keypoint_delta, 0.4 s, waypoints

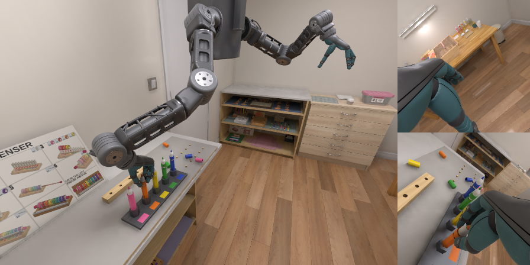R -210 443 516, 0 100 -1, 47 1 88, 15, tips 16 31 124, 24 62 125, 6 59 125, -10 43 56. L 654 93 919, 0 100 0, -81 0 58, 96, tips 15 12 123, 21 -106 124, 4 -106 125, -13 -107 122. Base. Camera 570, -1 43 90, 100 1 0

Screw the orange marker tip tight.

R498500501523500478480500522t499492500i500509500m500511500r500499504 L500500500 B500500500
